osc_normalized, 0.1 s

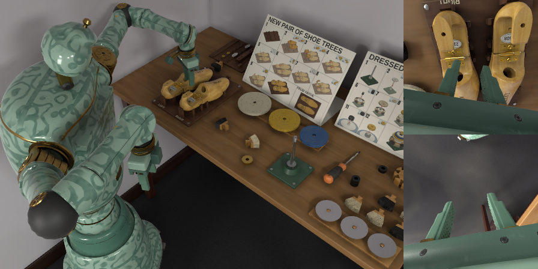R 338 -186 1120, -1 0 -100, 7 100 0, 53. L 345 430 979, 0 -2 -100, -55 84 -1, 33. Base. Camera 623 -861 1982, -13 70 -71, 99 13 -6

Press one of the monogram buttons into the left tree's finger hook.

[0.000, 0.000, 0.000, 0.000, 0.000, 0.000, 0.04, 0.019, 0.132, -0.004, 0.003, -0.003, -0.168, 0.45, 0.000, 0.000, 0.000]
